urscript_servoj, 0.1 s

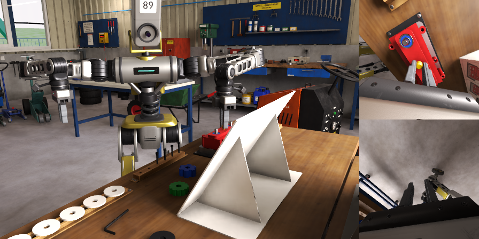R joints 110 82 -101 126 -83 95 -73, 330 -330 132, 1 0 -100, -89 -45 -1, 28. L joints 115 67 -117 115 -83 82 -36, 390 301 97, 0 0 -100, 99 16 0, 16. Torso joints 380. Base. Camera 1502 28 412, -96 8 -25, 9 100 -2
servoj([1.9227, 1.4329, -1.7686, 2.1949, -1.4446, 1.6583, -1.2784]) # right
rq_move(191) # right
servoj([2.0055, 1.1687, -2.0451, 2.0024, -1.4487, 1.4393, -0.6226]) # left
rq_move(217) # left
set_torso([0.380])
set_base([0.000, 0.000, 0.0000])

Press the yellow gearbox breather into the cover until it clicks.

servoj([1.9920, 1.1688, -2.0463, 2.0031, -1.4590, 1.4287, -0.5072]) # left
rq_move(255) # left
set_base([0.000, 0.000, -0.0001])
